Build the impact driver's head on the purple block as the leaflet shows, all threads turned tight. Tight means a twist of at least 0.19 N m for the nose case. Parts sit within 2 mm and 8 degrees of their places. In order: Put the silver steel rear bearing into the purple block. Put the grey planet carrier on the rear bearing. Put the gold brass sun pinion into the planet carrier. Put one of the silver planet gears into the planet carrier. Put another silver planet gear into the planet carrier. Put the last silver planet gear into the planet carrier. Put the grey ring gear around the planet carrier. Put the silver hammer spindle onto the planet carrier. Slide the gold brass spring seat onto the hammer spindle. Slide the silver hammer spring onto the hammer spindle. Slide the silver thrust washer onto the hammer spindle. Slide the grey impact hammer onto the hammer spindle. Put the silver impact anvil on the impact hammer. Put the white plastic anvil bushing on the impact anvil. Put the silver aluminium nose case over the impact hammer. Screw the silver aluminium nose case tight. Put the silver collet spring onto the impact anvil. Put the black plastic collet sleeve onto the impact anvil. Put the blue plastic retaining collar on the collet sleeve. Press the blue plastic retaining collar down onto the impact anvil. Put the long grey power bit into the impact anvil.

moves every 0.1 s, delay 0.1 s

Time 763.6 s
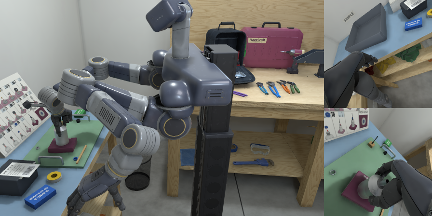C525 R388648508499600500487499599049t514514624i523578626m506577625r490543556l478542551e429587548 L463629374500600500600500509096t515512623i521394624m504394625r487393622l472396602e441567428

hold
R500499500t502507499i500496499m500497499
Rt500501500i500499500m500499500e500494497
Rt500499500i500501500m500501500
Rt500498500i500503500m500503500
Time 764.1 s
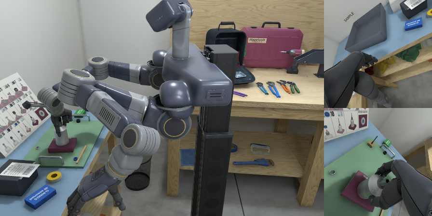C525 R388648508500600501487499599050t515513624i524579625m506577625r490543556l478542551e429586547 L463629374500600500600500509096t515512623i521394624m504394625r487393622l472396602e441567428

Rt501497500i500504500m500504500
R501500500499500500500t501497500
Rm500504500r500499502l500499501
Rt500499500m500502500r500498503l501498503
R501499500500491500500t500501500r500498507l501498506e502489503
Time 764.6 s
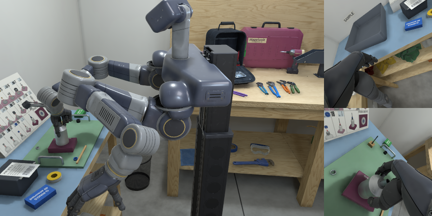C525 R388648508500600500487500599058t515510624i524583625m506582626r490543556l478542551e429586547 L462629374500600500600500509096t515512623i521394624m504394625r487393622l472396602e441567428

R500499500500470500500r500500505l500499504e507471513
R501499501500453500500r500499503l500500502e512471526
R502500502500447499500r500500502l500500502
R502500502500447500500r500500502
R500499501500447500500r500500502
